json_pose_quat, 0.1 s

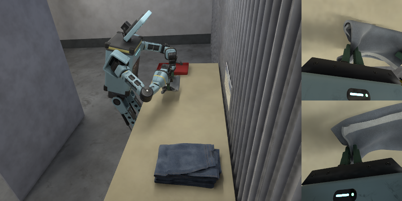R 397 -101 143, 2 14 -99, 4 99 14, 10. L 408 100 143, 0 -17 -99, -6 -98 17, 11. Base. Camera 674 -1787 1127, -22 81 -54, 98 20 -10
{"right": {"position": [0.397, -0.101, 0.143], "rotation": [0.007, 0.020, 0.997, 0.070], "gripper": 0.010}, "left": {"position": [0.408, 0.100, 0.143], "rotation": [0.083, 0.996, -0.029, 0.000], "gripper": 0.011}, "base": [0.000, 0.000, 0.000]}

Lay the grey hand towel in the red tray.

{"right": {"position": [0.398, -0.103, 0.142], "rotation": [0.007, 0.020, 0.997, 0.071], "gripper": 0.007}, "left": {"position": [0.410, 0.098, 0.142], "rotation": [0.081, 0.996, -0.029, -0.001], "gripper": 0.008}, "base": [-0.011, 0.011, 0.000]}
